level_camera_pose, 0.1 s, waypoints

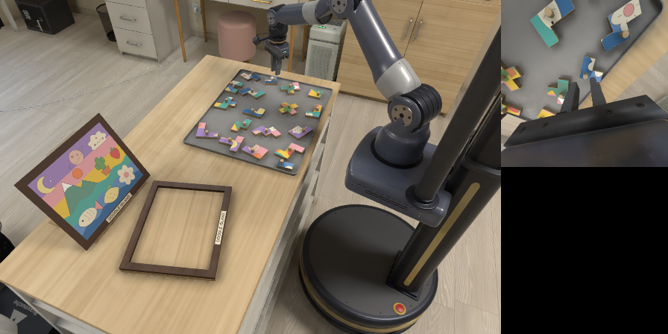R 102 774 1291, 0 100 -1, -49 0 87, 23. Base. Camera 1645, 0 72 69, 100 0 0
R526693573500600499451500587023 B500500500

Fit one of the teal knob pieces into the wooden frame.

R525693573500600500451500587023
